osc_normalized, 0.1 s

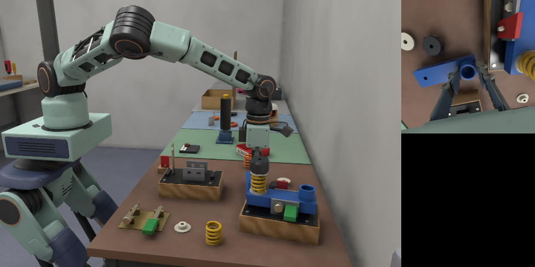R 614 -26 63, 0 -2 -100, 4 -100 2, 38. Base. Camera 603 -909 483, -16 94 -29, 99 16 -1

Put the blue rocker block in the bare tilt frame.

[-0.042, 0.039, 0.110, -0.003, -0.001, 0.163, 0.66, 0.000, 0.000, 0.000]
